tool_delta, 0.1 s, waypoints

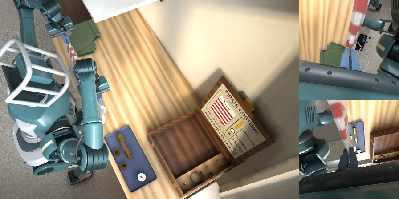R -161 933 433, 10 98 -19, 88 1 48, 4. L -347 963 774, 5 100 3, -88 6 -48, 3. Base. Camera 1284, 5 90 44, 100 -5 0

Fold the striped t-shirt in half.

R503520512500501500496 L500480515508500500497 B500500500
